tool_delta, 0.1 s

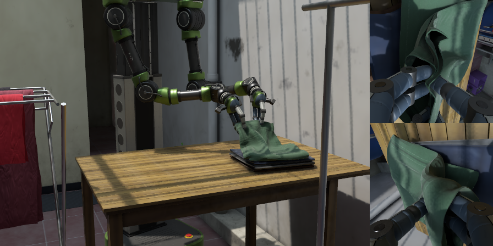R 256 370 1882, 38 79 -48, -19 58 80, 0, tips 0 -8 147, 12 7 148, -12 7 148. L 343 358 1922, 1 82 -57, 20 -56 -80, 0, tips 0 6 146, 12 -8 147, -12 -9 147. Base. Camera 1328, 0 18 98, 100 1 0

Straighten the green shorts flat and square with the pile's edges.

R502514507507501498500t500521490i500484492m500485493 L502482509493499500500t500481490i500515493m500515493
